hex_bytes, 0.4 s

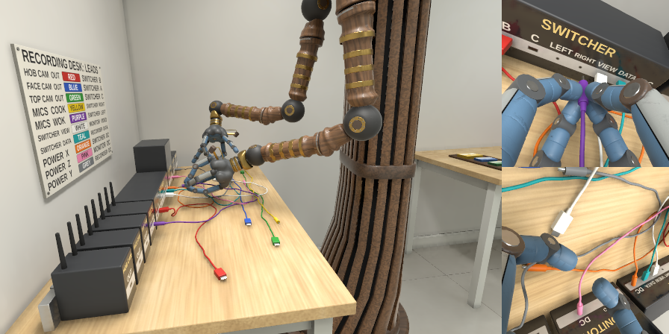R -194 328 1441, -5 85 -52, -59 -44 -67, 30, tips 0 -25 163, 146 0 157, 0 25 163, -146 0 158. L -247 347 1103, -93 36 -8, -37 -88 31, 6, tips 0 13 179, 17 -1 177, 1 -12 179, -10 1 178. Base. Camera 436, -1 25 97, 100 3 0

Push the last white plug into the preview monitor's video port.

73678D916B2A6857BBD7B80080080080080080080080080080080080093676F8A68AF827B88FFF800800800800800800800800800800800800800800800
